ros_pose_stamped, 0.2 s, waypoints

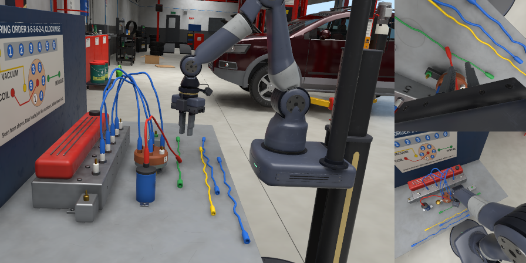R 417 24 952, 2 3 -100, -78 63 0, 23. Base. Camera 456 1227 1293, -6 -96 -27, -100 5 6
pose: {position: {x: 0.4166, y: 0.0236, z: 0.9524}, orientation: {x: -0.432, y: 0.902, z: 0.009, w: 0.013}}
gripper: {position: 0.0233}
base: {forward: 0.0000, left: 0.0000, turn_left: 0.000}

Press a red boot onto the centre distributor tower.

pose: {position: {x: 0.4302, y: -0.0034, z: 0.9191}, orientation: {x: -0.498, y: 0.867, z: -0.011, w: -0.021}}
base: {forward: 0.0001, left: 0.0000, turn_left: 0.000}
